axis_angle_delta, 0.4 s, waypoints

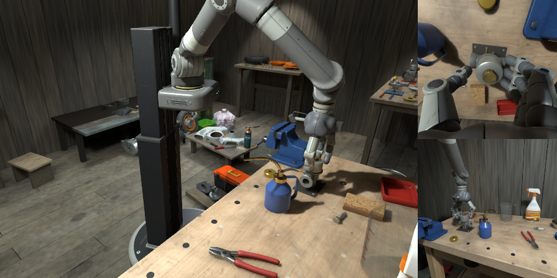R 597 -238 105, 0 0 -100, 32 95 0, 68, tips 0 -46 176, 30 44 178, 0 45 178, -30 44 178. Camera 501 -1148 558, -26 87 -41, 96 29 1

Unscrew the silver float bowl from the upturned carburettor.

position: -0.2 0.2 0.1; rotation: 0.00 0.00 -1.00 48.3; gripper: 6.8; thumb: 0.0 0.0 0.0; index: 0.0 0.0 0.0; middle: 0.0 0.0 0.0; ring: 0.0 0.0 0.0
